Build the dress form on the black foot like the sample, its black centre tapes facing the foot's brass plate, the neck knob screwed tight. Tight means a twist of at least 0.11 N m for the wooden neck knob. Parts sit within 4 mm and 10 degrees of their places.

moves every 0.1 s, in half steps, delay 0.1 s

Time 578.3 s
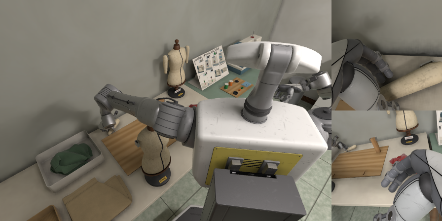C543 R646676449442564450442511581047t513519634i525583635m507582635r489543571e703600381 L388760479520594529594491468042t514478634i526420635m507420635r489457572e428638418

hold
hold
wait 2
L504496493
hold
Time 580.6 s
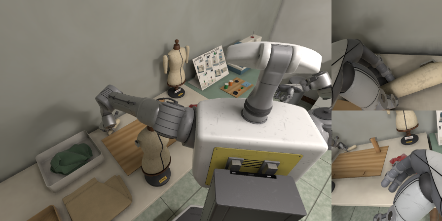C543 R646676449442564450442511581047t513519634i525583635m507582635r489543571e703600381 L389759479519594529594491468022t515469635i525431636m506430637r489457572e428637418

L506414489501502498500
L510412478504506493500
L514416462506510485500
L522432444510516478500
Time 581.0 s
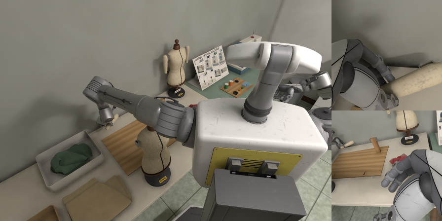C543 R646676449442564450442511581047t513519634i525583635m507582635r489543571e703600381 L389743478521593530594490466022t515469636i525431636m506430637r489457572e419621412

L527446430513520473500
L528456424514524471500
L530460425514524471500
L531464426514524471500
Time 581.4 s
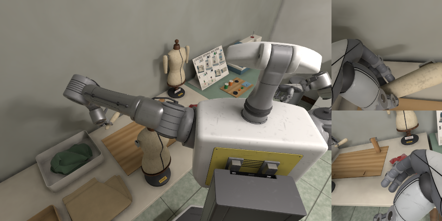C543 R646676449441564450442511581047t513519634i525583635m507582635r489543571e703600381 L395731466539586533586479453022t515469636i525431636m506430637r489457572e410609395

L531464426515524469500
L529462427515526469500
L529462427515524469500
L530462428515524469500
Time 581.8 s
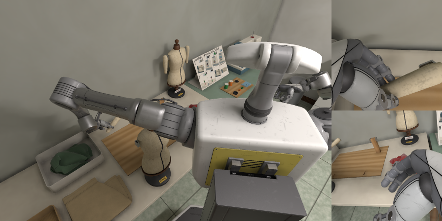C543 R646676449441564450442511581047t513519634i525583635m507582635r489543571e703600381 L401723452560573532571468438022t515469636i525431636m506430637r489457572e406604383

L530462428515524469500
L529464427514526471500
L529464427514526471500
L528466429512526470500
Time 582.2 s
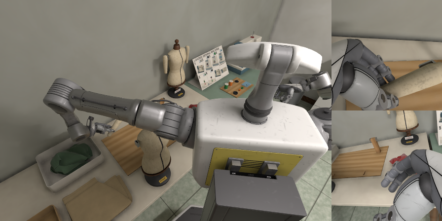C543 R646676449442564450442511581047t513519634i525583635m507582635r489543571e703600381 L408715437578556527553463424022t515469636i525431636m506430637r489457572e405602378

L528466429512526470500
L530466428512526470500
L530466428512526470500
L528466429512526470500
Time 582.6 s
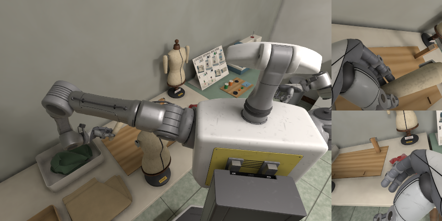C543 R646676449442564450442511581047t513519634i525583635m507582635r489543571e703600381 L415707423591538516531461413022t515469636i525431636m506430637r489457572e405603376

L528466429512526470500
L530468430512526470500
L530468428512526470500
L530468428511526472500
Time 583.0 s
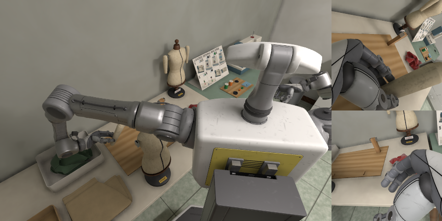C543 R646676449442564450442511581047t513519634i525583635m507582635r489543571e703600381 L421699409598518501507465407022t515469636i525431636m506430637r489457572e404607375

L530468428511528472500
L532468429511528472500
L532468429509528471500
L530468428509528471500
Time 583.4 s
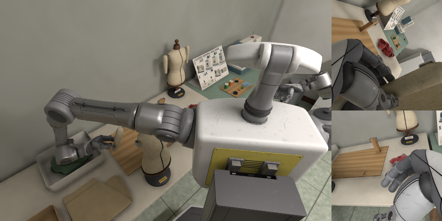C543 R646676449442564450442511581047t513519634i525583635m507582635r489543571e703600381 L427692394599500483484473405022t515469636i525431636m506430637r489457572e404611375

L532468429511528472500
L532468429511528472500
L532468429511528472500
L535468432511528472500
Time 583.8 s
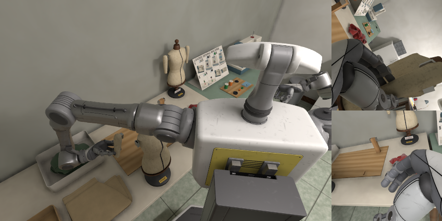C543 R646676449442564450442511581047t513519634i525583635m507582635r489543571e703600381 L433685379592483465462484409022t515469636i525431636m506430637r489457572e404614375

L539470442510526474500
L549484472506518481500
L557500504504512489500
L552508522
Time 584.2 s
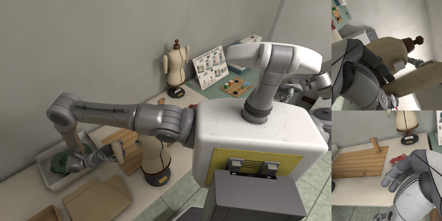C543 R646676449442564450442511581047t513519634i525583635m507582635r489543571e703600381 L441679368581471449446498416022t515469636i525431636m506430637r489457572e404615375

L539508524
L520506513500500500500
hold
hold
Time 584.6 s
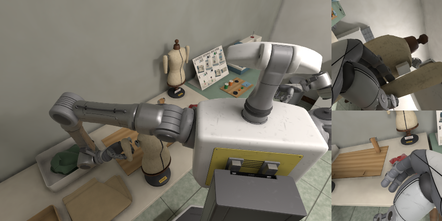C543 R646676449442564450442511581047t513519634i525583635m507582635r489543571e703600381 L449681372579470446444500417022t515469636i525431636m506430637r489457572e404617377

hold
L501498498
hold
L502498501
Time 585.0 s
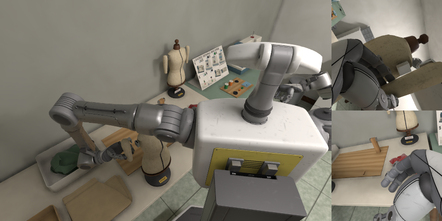C543 R646676449442564450442511581047t513519634i525583635m507582635r489543571e703600381 L449681372579470446444500417022t515469636i525431636m506430637r489457572e404617377

L500500500
L500500500
hold
hold
L511500501
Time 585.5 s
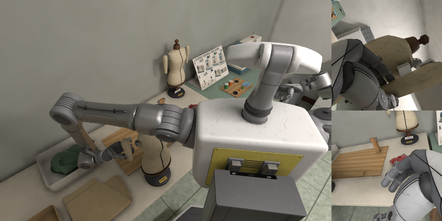C543 R646676449442564450442511581047t513519634i525583635m507582635r489543571e703600381 L449681373579470446444500417022t515469636i525431636m506430637r489457572e404617377

L522504505499502497500
L527504508
L526506507499502497500
L518508505
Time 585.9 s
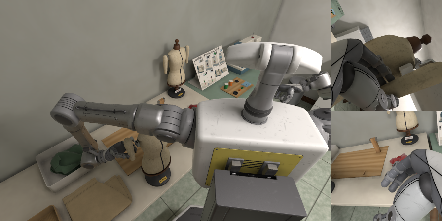C543 R646676449442564450442511581047t513519634i525583635m507582635r489543571e703600381 L452682374578468446443500418022t515469636i525431636m506430637r489457572e404618378

L511512501
L504512497500500500500e504514514
L502512496e504516514
L501510498e502514508
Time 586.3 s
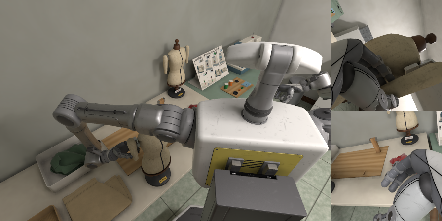C543 R646676449442564450442511581047t513519634i525583635m507582635r489543571e703600381 L454685375577467446442500418022t515469636i525431636m506430637r489457572e405622381

L501512498e502514501
L499514497
L500518496
L501520498
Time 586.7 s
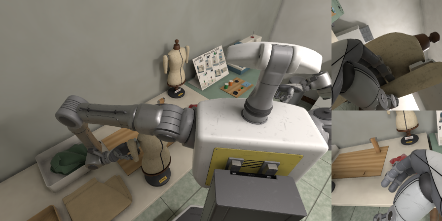C543 R646676449441564450442511581047t513519634i525583635m507582635r489543571e703600381 L454687375577467446443500418022t515469636i525431636m506430637r489457572e405624381

L501518498
hold
hold
hold
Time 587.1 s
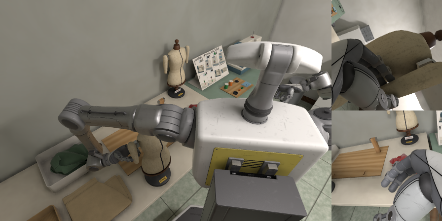C543 R646676449442564450442511581047t513519634i525583635m507582635r489543571e703600381 L454691375577467446443500418022t515469636i525431636m506430637r489457572e406628381

L501500498
L500500500500502500500
L499500502
L497500501500504500500
L497500501500506500500
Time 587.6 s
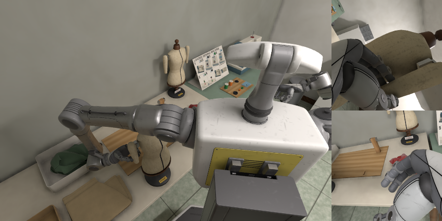C543 R646676449442564450442511581047t513519634i525583635m507582635r489543571e703600381 L454691375577467445442500419022t515469636i525431636m506430637r489457572e406628381

L497498501
L496498503500504500500
hold
L500500500500502500500
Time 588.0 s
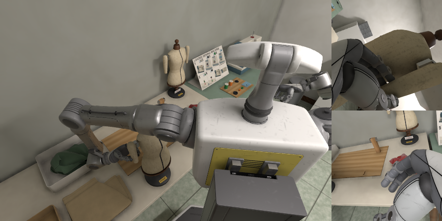C543 R646676449442564450442511581047t513519634i525583635m507582635r489543571e703600381 L453691376575467442439500421022t515469636i525431636m506430637r489457572e406628382

hold
hold
hold
hold
hold
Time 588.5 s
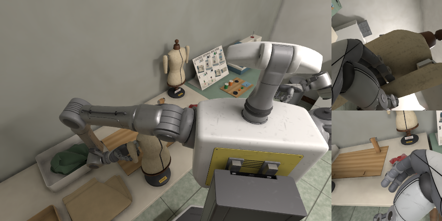C543 R646676449442564450442511581047t513519634i525583635m507582635r489543571e703600381 L453691376574467442438501421022t515469636i525431636m506430637r489457572e406628382

L498498499500502500500
hold
L498500499500504500500
L498500499
hold
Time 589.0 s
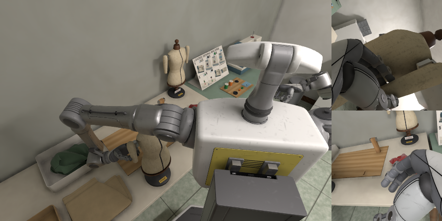C543 R646676449442564450442511581047t513519634i525583635m507582635r489543571e703600381 L453691376573467441437501422022t515469636i525431636m506430637r489457572e407628383

hold
hold
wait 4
L499500497t500498499i500501499m500503499
Lt500501500i500501500m500501500
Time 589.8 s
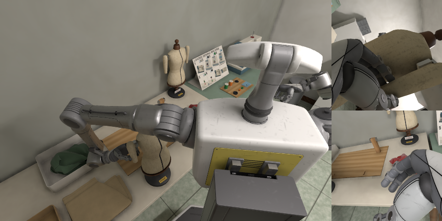C543 R646676449442564450442511581047t513519634i525583635m507582635r489543571e703600381 L453691376573467440437501423022t515469636i525431636m506430637r489457572e407628383

Li500499500m500499500
hold
Lt500499500i500499500m500498500
Lt500501500i500499500
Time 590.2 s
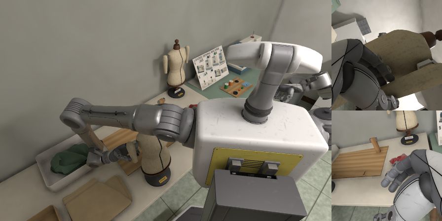C543 R646676449442564450442511581047t513519634i525583635m507582635r489543571e703600381 L452691376573467440437500423026t515471636i525429636m506429637r489457572e407628383

Lt499505499i499495499m500496499
Lt499506499i500494499m500494499
Lt499506499i500492500m500492499
Lt499506499i501492500m500491499
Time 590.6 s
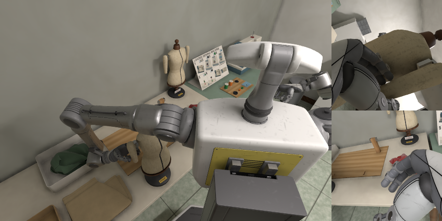C543 R646676449442564450442511581047t513519634i525583635m507582635r489543571e703600381 L452691376573467440437500423036t514476635i525424635m506423636r489457572e407628383

Lt499508500i501491500m500491500
Lt499508500i501491500m501491500
Lm501495500
Li500498500
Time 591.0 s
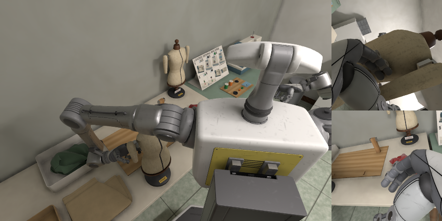C543 R646676449442564450442511581047t513519634i525583635m507582635r489543571e703600381 L452691376573467440437500422057t513485635i526412636m507412636r489457572e407628383

hold
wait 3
L490502506
L473510520
L458518527
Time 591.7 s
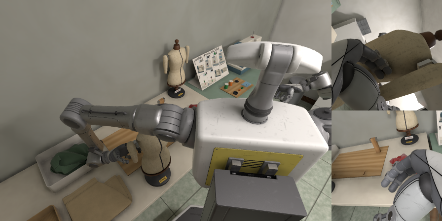C543 R646676449442564450442511581047t513519634i525583635m507582635r489543571e703600381 L452691377573467440437501422059t512487634i526411636m507411636r489457572e407628383

L448518524
L445518518e501534485
L449514497503490504500e493524459
L456508471504476509500
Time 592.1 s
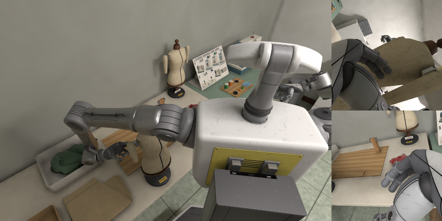C543 R646676449442564450442511581047t513519634i525583635m507582635r489543571e703600381 L442695382573467440437500423059t512487634i526412636m507411636r489457572e408634383

L471502450505468512500
L486500442504464514500
L499496440504464514500
L500496441504464514500
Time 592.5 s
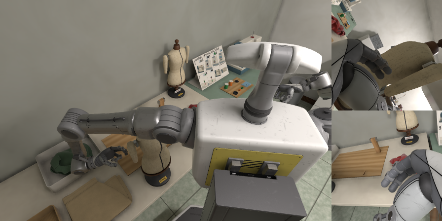C543 R646676449442564450442511581047t513519634i525583635m507582635r489543571e703600381 L436697375586475455453499412059t512487634i526412636m507411636r489457572e405633373

L500496441505464512500
L499496440505464512500
L500496438507464513500
L501496439507464513500
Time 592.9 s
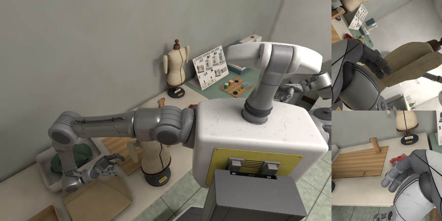C543 R646676449441564450442511581047t513519634i525583635m507582635r489543571e703600381 L436697364596484478478499403059t512487634i526412636m507411636r489457572e403629364

L503496440505464512500
L503498440504464514500
L502498442505464512500
L502496446505468512500
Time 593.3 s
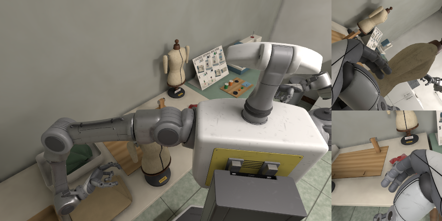C543 R646676449441564450442511581047t513519634i525583635m507582635r489543571e703600381 L436697353600494504504502400059t512487634i526412636m507411636r489457572e402628355

L503496454504474509500
L504498463503478506500e502500455
L504500477503486504500
hold
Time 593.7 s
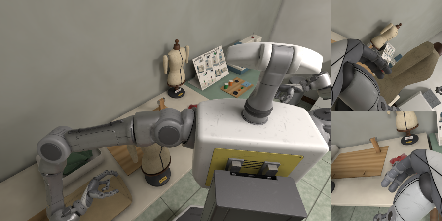C543 R646676449441564450442511581047t513519634i525583635m507582635r489543571e703600381 L436697345597500524523506403059t512487634i526412636m507411636r489457572e402629346

L500498496
hold
hold
hold
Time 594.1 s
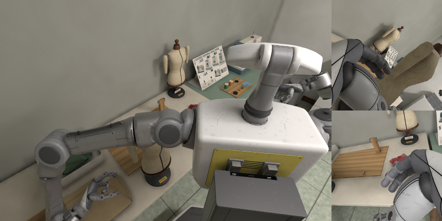C543 R646676449442564450442511581047t513519634i525583635m507582635r489543571e703600381 L436697344597501526526506404059t512487634i526412636m507411636r489457572e403629344

hold
hold
hold
hold
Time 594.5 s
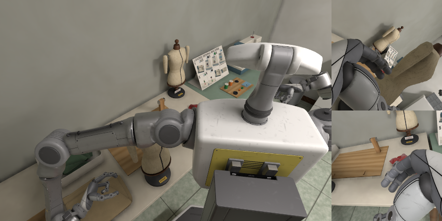C543 R646676449442564450442511581047t513519634i525583635m507582635r489543571e703600381 L436697344597501526526506404059t512487634i526412636m507411636r489457572e403629344

hold
hold
hold
hold
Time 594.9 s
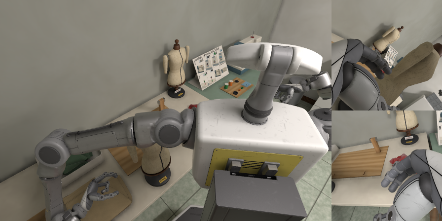C543 R646676449442564450442511581047t513519634i525583635m507582635r489543571e703600381 L436697344597501526526506404059t512487634i526412636m507411636r489457572e403629344

hold
hold
hold
hold
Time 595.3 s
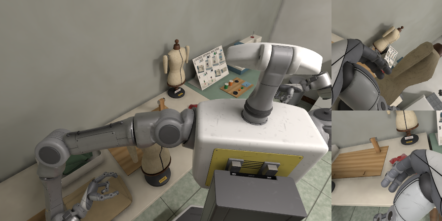C543 R646676449442564450442511581047t513519634i525583635m507582635r489543571e703600381 L436697344597501526526506404059t512487634i526412636m507411636r489457572e403629344

done
